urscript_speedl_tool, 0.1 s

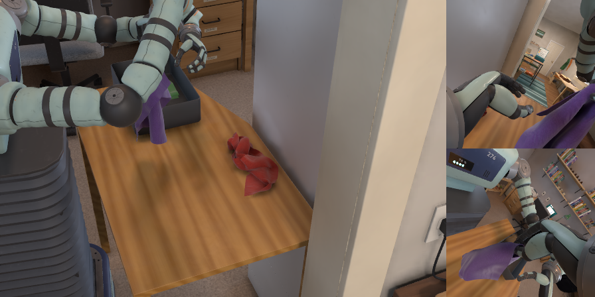R -192 704 1279, -4 100 4, -64 -6 77, 0, tips 12 37 103, 18 45 105, 4 44 104. L -106 777 1320, -48 31 -82, -87 0 50, 27, tips 13 -20 104, 18 -59 105, 3 -61 105. Base. Camera 1877, 0 63 78, 100 0 0

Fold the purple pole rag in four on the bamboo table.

speedl(in_tool([0.000, 0.000, 0.000, 0.00, 0.00, 0.00]), a=5) # right
rq_move(255) # right
set_thumb([0.000, 0.000, 0.000]) # right
set_index([0.000, 0.000, 0.000]) # right
set_middle([0.000, 0.000, 0.000]) # right
speedl(in_tool([-0.001, 0.003, 0.082, 0.00, 0.00, 0.00]), a=5) # left
rq_move(186) # left
set_thumb([0.000, 0.000, 0.000]) # left
set_index([0.000, 0.000, 0.000]) # left
set_middle([0.000, 0.000, 0.000]) # left
set_base([0.000, 0.000, 0.00])
